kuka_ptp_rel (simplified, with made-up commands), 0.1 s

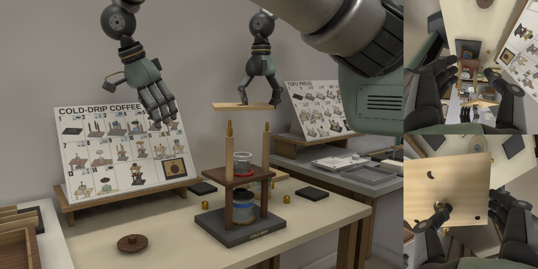R joints 132 24 -107 122 -70 32 -30, 409 -73 371, 0 -1 -100, -79 -61 0, 67, tips 0 -45 145, 23 40 147, 0 40 147, -23 40 146. L joints 129 48 -126 94 -73 45 -66, 521 265 361, -14 -35 -93, 93 -37 0, 50, tips 0 35 145, 23 -33 146, 0 -33 147, -23 -33 147. Torso joints 808. Base. Camera -13 815 466, 58 -79 -20, -81 -59 -1

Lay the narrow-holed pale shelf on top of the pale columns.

R: PTP_REL {A1 0.82, A2 -1.47, A3 0.67, A4 -0.98, A5 0.02, A6 1.51, A7 -3.31}
R: GRIP(52.2)
L: PTP_REL {A1 0.12, A2 -0.08, A3 -0.01, A4 -0.12, A5 -0.13, A6 0.15, A7 -0.08}
L: GRIP(50.1)
SET_torso({t1 -1.4})
